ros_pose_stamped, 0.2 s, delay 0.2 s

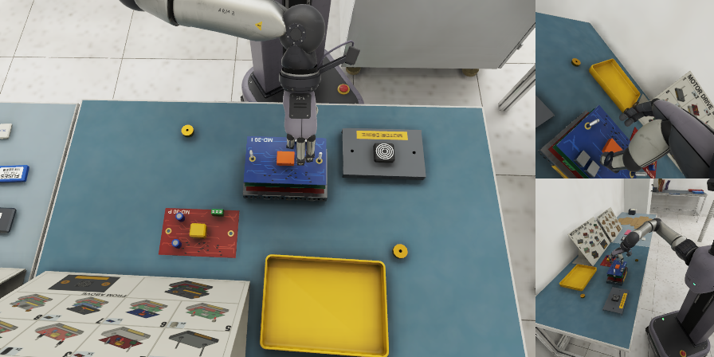R 459 -290 152, 0 1 -100, 86 -51 0, 52, tips 12 7 104, 20 71 105, 6 72 105, -8 34 55. Base. Camera 717 -472 775, -34 13 -93, 47 88 -5
pose: {position: {x: 0.4589, y: -0.2895, z: 0.1522}, orientation: {x: -0.870, y: -0.494, z: -0.002, w: 0.003}}
gripper: {position: 0.0517}
thumb: {thumb_x: 0.0122, thumb_y: 0.0070, thumb_z: 0.1043}
index: {index_x: 0.0200, index_y: 0.0708, index_z: 0.1053}
middle: {middle_x: 0.0057, middle_y: 0.0718, middle_z: 0.1049}
ring: {ring_x: -0.0081, ring_y: 0.0339, ring_z: 0.0552}
base: {forward: 0.0000, left: 0.0000, turn_left: 0.000}

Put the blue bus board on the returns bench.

pose: {position: {x: 0.4473, y: -0.3234, z: 0.1399}, orientation: {x: -0.870, y: -0.493, z: 0.001, w: 0.002}}
thumb: {thumb_x: 0.0123, thumb_y: 0.0067, thumb_z: 0.1043}
index: {index_x: 0.0200, index_y: 0.0710, index_z: 0.1053}
middle: {middle_x: 0.0057, middle_y: 0.0716, middle_z: 0.1049}
ring: {ring_x: -0.0081, ring_y: 0.0332, ring_z: 0.0548}
